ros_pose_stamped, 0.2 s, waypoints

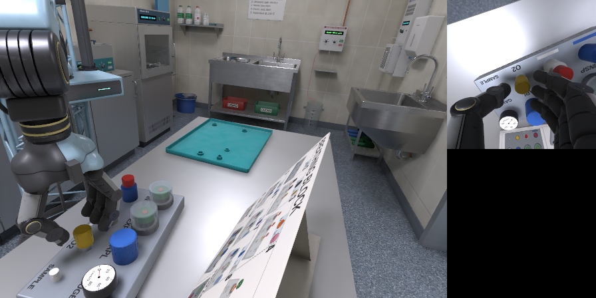R 772 -229 104, 0 5 -100, -3 100 5, 38, tips 0 -32 176, 30 29 178, 0 29 178, -30 29 178. Base. Camera 1180 -348 439, -55 72 -43, 77 63 6
pose: {position: {x: 0.7715, y: -0.2291, z: 0.1040}, orientation: {x: 0.016, y: -1.000, z: -0.027, w: 0.001}}
gripper: {position: 0.0376}
thumb: {thumb_x: 0.0000, thumb_y: -0.0318, thumb_z: 0.1759}
index: {index_x: 0.0303, index_y: 0.0286, index_z: 0.1778}
middle: {middle_x: 0.0000, middle_y: 0.0291, middle_z: 0.1782}
ring: {ring_x: -0.0303, ring_y: 0.0287, ring_z: 0.1776}
base: {forward: 0.0000, left: 0.0000, turn_left: 0.000}

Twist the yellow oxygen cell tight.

pose: {position: {x: 0.7728, y: -0.2295, z: 0.0953}, orientation: {x: 0.131, y: -0.991, z: -0.026, w: 0.004}}
gripper: {position: 0.0275}
thumb: {thumb_x: 0.0000, thumb_y: -0.0257, thumb_z: 0.1759}
index: {index_x: 0.0303, index_y: 0.0231, index_z: 0.1778}
middle: {middle_x: 0.0000, middle_y: 0.0226, middle_z: 0.1782}
ring: {ring_x: -0.0303, ring_y: 0.0237, ring_z: 0.1777}
base: {forward: 0.0001, left: 0.0000, turn_left: 0.000}
